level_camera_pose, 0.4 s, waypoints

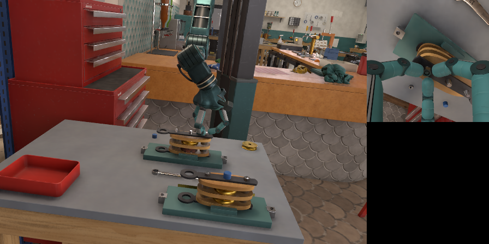R 101 335 873, -1 100 1, -100 -1 -2, 16, tips 0 -16 136, 14 8 136, -14 8 136. Base. Camera 1277, 3 33 94, 100 -10 0
R525584468499600501400499498016t500500500i500500500m500500500 B500500500

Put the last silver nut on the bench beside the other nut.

R525584468500600501438499579018t500499500m499501500
